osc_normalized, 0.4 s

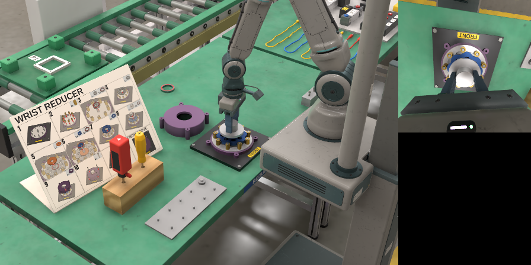R 336 137 82, -1 0 -100, -26 96 0, 39. Base. Camera -562 1339 1152, 53 -61 -59, -76 -65 0

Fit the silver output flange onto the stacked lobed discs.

[-0.004, -0.017, -0.044, 0.000, 0.000, 0.000, 1.00, 0.000, 0.000, 0.000]
